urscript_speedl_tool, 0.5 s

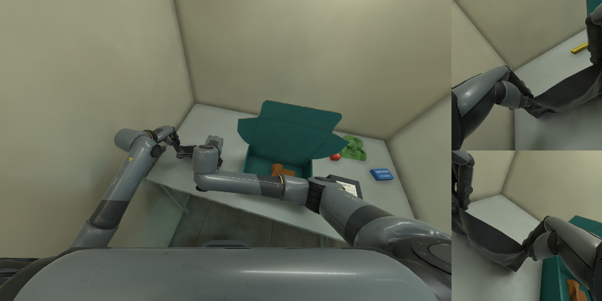R -62 543 381, -6 98 19, 24 -17 96, 0, tips 12 47 122, 23 47 124, 6 55 128, -12 43 118. L -226 539 428, 19 97 15, -22 19 -96, 0, tips 14 -41 125, 24 -51 125, 6 -53 126, -13 -48 121. Base. Head 0 54. Camera 685, 0 81 58, 100 0 0

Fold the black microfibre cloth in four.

speedl(in_tool([0.000, -0.013, 0.010, 0.01, 0.00, 0.01]), a=5) # right
rq_move(255) # right
set_thumb([0.000, 0.000, 0.000]) # right
set_index([0.000, 0.000, 0.000]) # right
set_middle([0.000, 0.000, 0.000]) # right
set_ring([0.000, 0.000, 0.000]) # right
speedl(in_tool([-0.002, 0.014, 0.010, -0.01, 0.01, 0.01]), a=5) # left
rq_move(255) # left
set_thumb([0.000, 0.000, 0.000]) # left
set_index([0.000, 0.000, 0.000]) # left
set_middle([0.000, 0.000, 0.000]) # left
set_ring([0.000, 0.000, 0.000]) # left
set_base([0.000, 0.000, 0.000])
set_head([0.00, 0.00])
